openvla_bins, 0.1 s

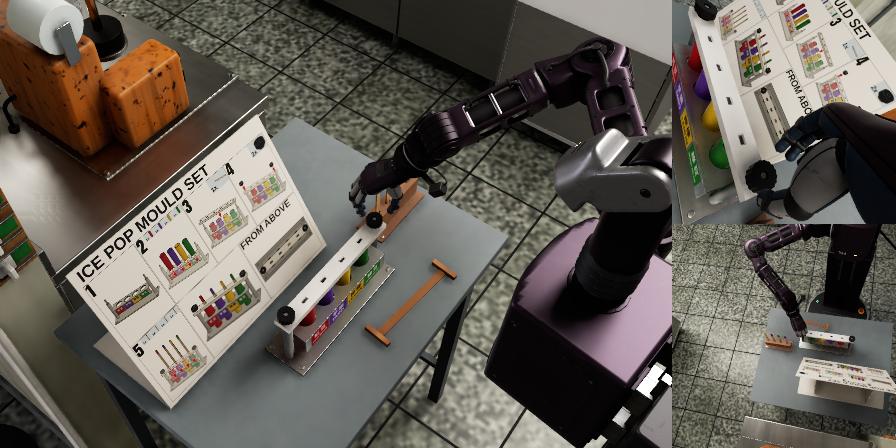R 73 -27 1324, -1 61 80, -100 0 -2, 38, tips 12 14 104, 18 65 106, 4 65 106, -10 64 102, -23 66 92. Base. Camera 1220, 1 -60 -80

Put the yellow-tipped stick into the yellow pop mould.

128 128 128 128 128 128 124 128 125 129 127 131 128 128 124 126 128 126 127 128 128 128 128 128 128
